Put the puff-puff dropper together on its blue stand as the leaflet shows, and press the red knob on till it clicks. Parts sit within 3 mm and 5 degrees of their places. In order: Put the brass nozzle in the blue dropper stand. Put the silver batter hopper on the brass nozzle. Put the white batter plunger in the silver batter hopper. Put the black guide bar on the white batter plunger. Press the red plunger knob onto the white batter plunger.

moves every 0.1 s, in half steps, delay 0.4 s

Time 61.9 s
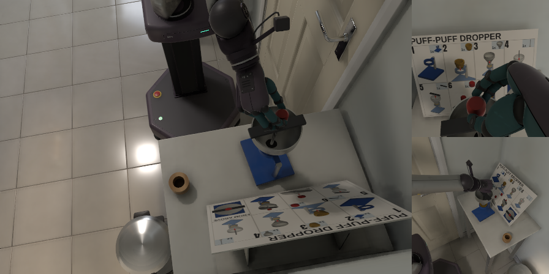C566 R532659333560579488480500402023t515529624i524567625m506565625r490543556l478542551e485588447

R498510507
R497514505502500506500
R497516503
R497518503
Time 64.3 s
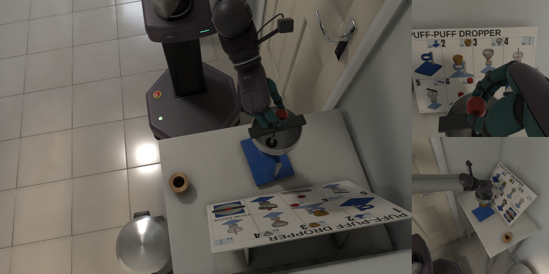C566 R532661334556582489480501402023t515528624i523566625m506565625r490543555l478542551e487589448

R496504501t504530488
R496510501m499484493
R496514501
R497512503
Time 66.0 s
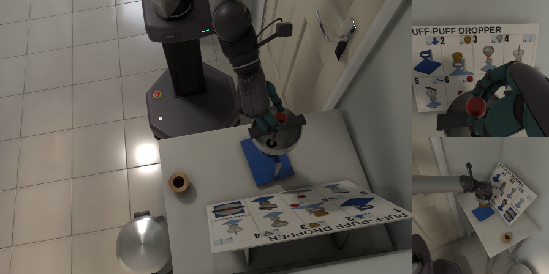C566 R532664334556582489480501402029t515525624i524570625m506568625r490543556l478542551e487589447

Rr500499505l500500502
R492494503t500491500i500509500m500509500
R480480504t500479500i500521500m500521500r500500502l500500502
R463464508t501473499i500527499m500528500r500500501
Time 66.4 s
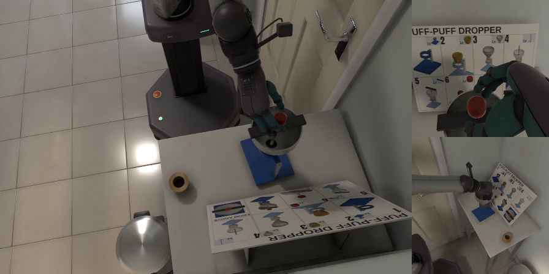C566 R532664334556582489480501402045t515517624i524576625m506577626r490541561l479539556e487589447

R443452513r500500501l500500502
R422444518l501500501
R400442523
R392446524
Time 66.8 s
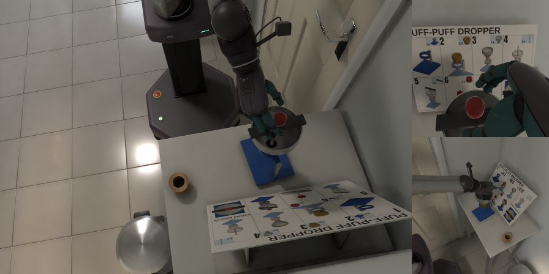C566 R531662334556582489480501402075t514503625i524592626m506592626r490540565l478539558e487589447

R404456522
R429468515
R459482510
hold
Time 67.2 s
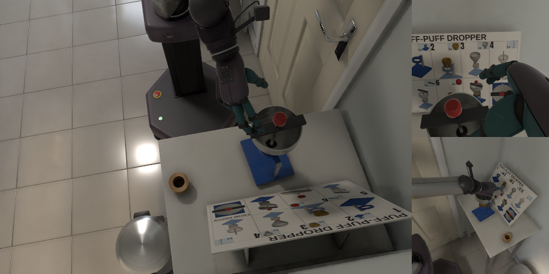C566 R519654337556582489480501402096t515488623i524605624m506607626r490540566l479539559e478586452

hold
hold
hold
hold
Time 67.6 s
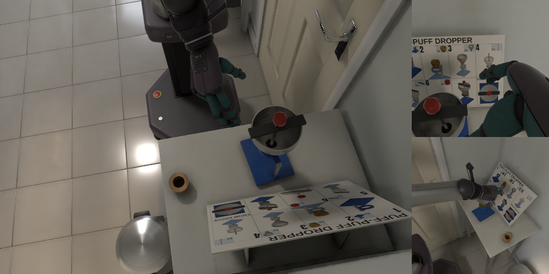C566 R508649339556582489480501402096t515488623i524605624m506607626r490540566l479539559e468584456

hold
hold
hold
hold
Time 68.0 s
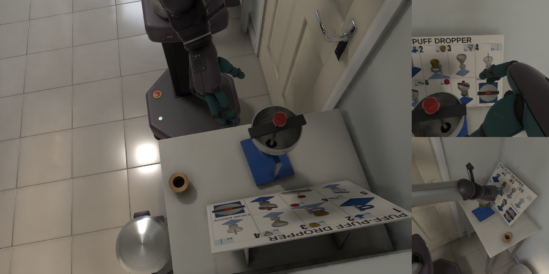C566 R508649339556582489480501402096t515488623i524605624m506607626r490540566l479539559e467584456

hold
hold
hold
hold
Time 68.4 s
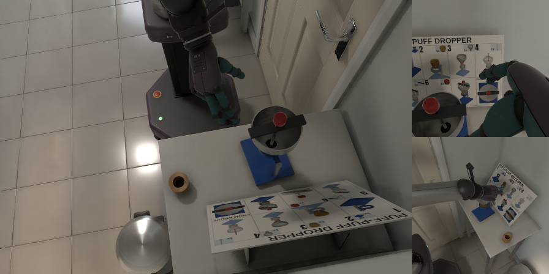C566 R508649339556582489480501402096t515488623i524605624m506607626r490540566l479539559e467584456

done
